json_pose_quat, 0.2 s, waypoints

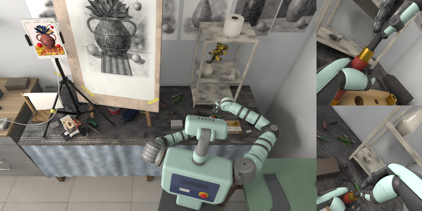R 580 -86 193, 0 0 -100, 95 31 0, 1, tips 13 32 104, 20 45 105, 4 48 105. L 583 -136 97, 25 -96 -15, -96 -26 6, 0, tips 29 -55 86, 17 -33 55, 5 -32 55. Base. Camera -495 66 1382, 64 16 -75, 25 -97 0
{"right": {"position": [0.580, -0.086, 0.193], "rotation": [0.001, -0.585, -0.811, 0.001], "gripper": 0.001, "thumb": [0.013, 0.032, 0.104], "index": [0.020, 0.045, 0.105], "middle": [0.004, 0.048, 0.105]}, "left": {"position": [0.583, -0.136, 0.097], "rotation": [0.415, 0.613, -0.444, 0.504], "gripper": 0.000, "thumb": [0.029, -0.055, 0.086], "index": [0.017, -0.033, 0.055], "middle": [0.005, -0.032, 0.055]}, "base": [0.000, 0.000, 0.000]}

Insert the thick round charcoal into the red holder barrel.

{"right": {"position": [0.580, -0.086, 0.187], "rotation": [0.002, -0.585, -0.811, 0.003], "gripper": 0.000, "thumb": [0.014, 0.047, 0.098], "index": [0.019, 0.039, 0.102], "middle": [0.005, 0.039, 0.102]}, "left": {"position": [0.583, -0.135, 0.096], "rotation": [0.415, 0.613, -0.444, 0.505], "index": [0.019, -0.041, 0.048], "middle": [0.005, -0.041, 0.048]}}
